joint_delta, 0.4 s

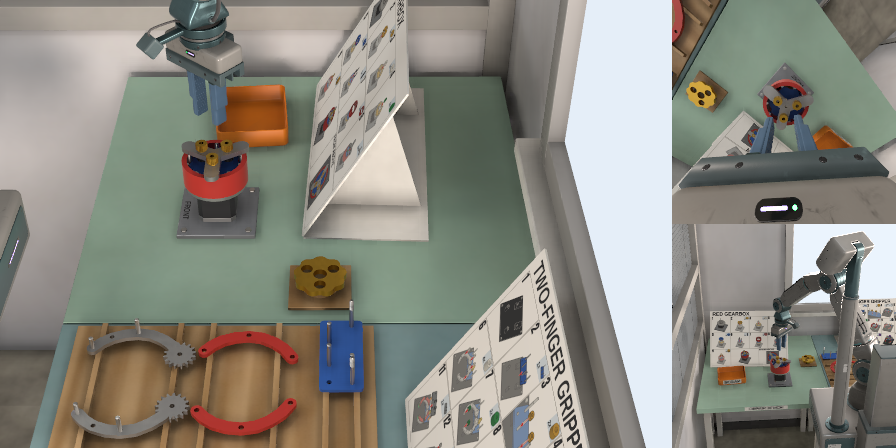R joints -48 26 -9 105 5 49 167, 431 322 193, 1 1 -100, -75 66 0, 28. Torso joints 497. Base. Camera 631 -1023 1104, -1 77 -64, 100 1 0

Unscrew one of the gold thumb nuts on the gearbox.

R440533408534576450485500
